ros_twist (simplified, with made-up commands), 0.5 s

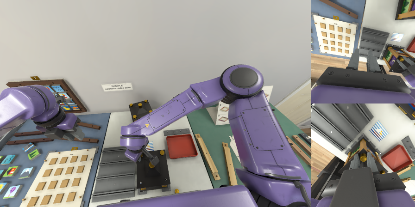R 286 47 183, 0 1 -100, 82 -57 0, 25. L 349 291 302, 0 0 -100, 1 -100 0, 26. Base. Camera 129 -8 705, 67 -8 -74, -11 -99 0

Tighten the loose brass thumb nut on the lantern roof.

right_twist: {linear: {x: 0.000, y: -0.001, z: 0.000}, angular: {x: 0.00, y: 0.01, z: 0.15}}
right_gripper: {position: 0.016}
left_twist: {linear: {x: 0.000, y: 0.000, z: 0.000}, angular: {x: 0.00, y: 0.00, z: 0.00}}
left_gripper: {position: 0.026}
cmd_vel: {linear: {x: 0.000, y: 0.000}, angular: {z: 0.000}}
